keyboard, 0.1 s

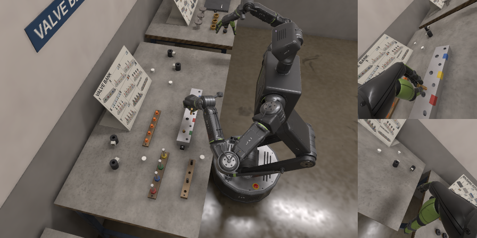R 303 993 1475, 1 100 0, -97 1 24, 96, tips 15 -12 123, 23 106 124, 6 106 125, -10 40 66, -21 39 60. L 67 1089 901, -7 99 9, 55 11 -83, 3, tips 15 -36 124, 24 -53 126, 6 -55 125, -10 -43 56, -22 -42 51. Base. Camera 1212, 0 80 61, 100 1 0

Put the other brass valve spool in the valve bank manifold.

L> d2 w26 x3
